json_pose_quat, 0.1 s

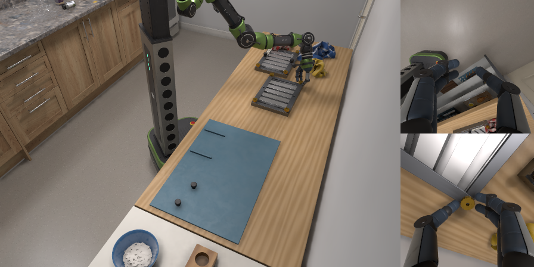R 602 -459 906, 0 2 -100, 20 98 2, 28, tips 0 -23 145, 12 22 146, -12 22 146. L 541 476 998, 0 -1 -100, 100 -4 0, 30, tips 0 24 145, 12 -23 146, -12 -23 147. Base. Camera -544 -1564 1904, 30 66 -69, 91 -41 0
{"right": {"position": [0.602, -0.459, 0.906], "rotation": [0.002, -0.099, -0.995, -0.010], "gripper": 0.028, "thumb": [0.000, -0.023, 0.145], "index": [0.012, 0.022, 0.146], "middle": [-0.012, 0.022, 0.146]}, "left": {"position": [0.541, 0.476, 0.998], "rotation": [0.002, 0.721, 0.693, -0.001], "gripper": 0.030, "thumb": [0.000, 0.024, 0.145], "index": [0.012, -0.023, 0.146], "middle": [-0.012, -0.023, 0.147]}, "base": [0.000, 0.000, 0.000]}

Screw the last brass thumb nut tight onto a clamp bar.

{"right": {"position": [0.603, -0.460, 0.907], "rotation": [-0.001, 0.254, -0.967, -0.002], "gripper": 0.027, "thumb": [0.000, -0.022, 0.145], "index": [0.012, 0.022, 0.147], "middle": [-0.012, 0.021, 0.147]}, "left": {"position": [0.541, 0.475, 0.998], "thumb": [0.000, 0.023, 0.145], "index": [0.012, -0.022, 0.146]}}
